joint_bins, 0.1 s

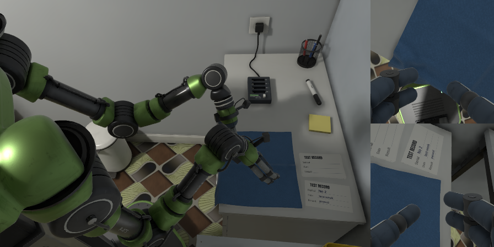R joints 3 1 129 1 -94 100, 521 -333 680, 33 -64 -69, -53 -73 43, 25, tips 0 -21 146, 12 20 146, -12 21 146. L joints -30 30 87 40 -100 113, 546 -128 646, 7 -5 -100, -32 -95 2, 30, tips 0 24 146, 12 -23 147, -12 -23 147. Torso joints 629. Camera 147 -516 1480, 30 51 -81, 77 -62 -11

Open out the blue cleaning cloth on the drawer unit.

134 137 120 141 125 136 50 128 128 128 128 128 128 128 128 128 126 129 127 129 125 123 57 128 128 128 128 129 128 128 129 128 128
